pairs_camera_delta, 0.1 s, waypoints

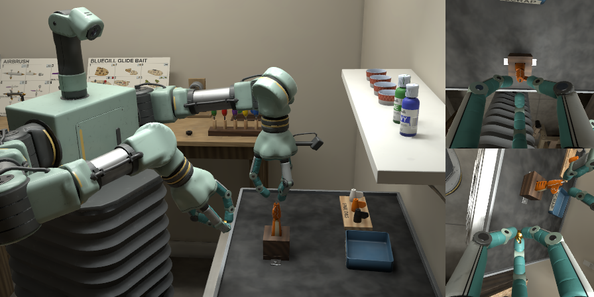R 3 152 1081, 55 66 51, 82 -29 -50, 8, tips 0 -14 146, 10 5 146, -10 5 146. L 122 97 1189, 6 94 35, 40 30 -87, 28, tips 0 22 147, 19 -11 147, -19 -11 147. Base. Camera 667, -3 -94 -35

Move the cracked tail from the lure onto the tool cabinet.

R: position x=+0 y=+0 z=+0 rotation rx=+0.1 ry=-0.2 rz=+0.4 grip=-8 thumb thumb_x=+0 thumb_y=+11 thumb_z=-5 index index_x=-8 index_y=-7 index_z=-5 middle middle_x=+8 middle_y=-7 middle_z=-5 | L: position x=+0 y=+29 z=+11 rotation rx=+0.0 ry=+0.0 rz=-0.1 grip=+1 thumb thumb_x=+0 thumb_y=+0 thumb_z=+0 index index_x=+1 index_y=+0 index_z=+0 middle middle_x=+0 middle_y=+0 middle_z=+0 | base forward=+0 left=+0 turn_left=+0.0
